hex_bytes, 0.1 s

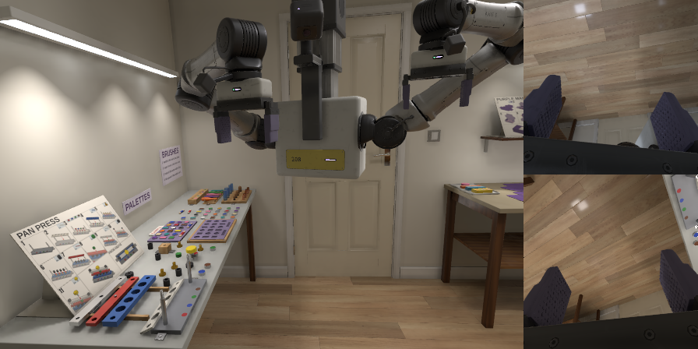R -31 34 569, 0 100 0, -90 0 44, 94. L 365 -14 631, 0 100 0, -90 0 44, 94. Base. Camera 1333, -1 19 98, 100 5 0

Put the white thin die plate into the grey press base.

80080080E8157ED81C000800800800800800800000800800800
